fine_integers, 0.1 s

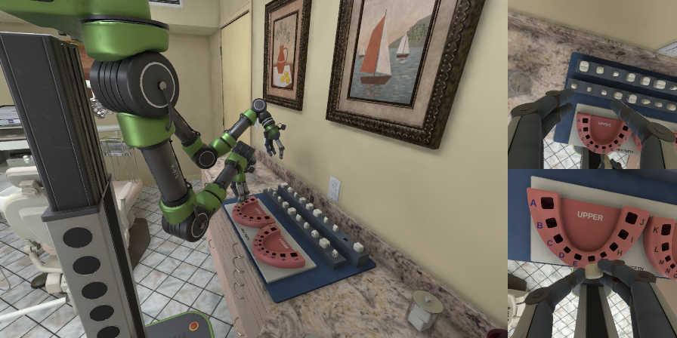R 405 112 126, 10 -4 -99, 24 -97 7, 15, tips 0 -16 145, 12 16 146, -12 16 146. L 634 224 267, 26 0 -97, 13 -99 4, 52, tips 0 35 145, 12 -34 147, -12 -34 147. Base. Camera 108 -760 634, 35 86 -37, 93 -38 1
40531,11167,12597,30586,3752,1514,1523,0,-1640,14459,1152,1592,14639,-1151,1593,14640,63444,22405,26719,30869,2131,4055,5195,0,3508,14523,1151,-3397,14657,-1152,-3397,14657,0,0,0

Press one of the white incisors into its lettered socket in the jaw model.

40640,11022,10619,30596,3759,1338,47,0,-413,13975,1151,492,14271,-1152,491,14271,63436,22396,26726,30870,2131,4057,5229,0,3611,14535,1152,-3434,14600,-1151,-3434,14600,-1,-1,-2
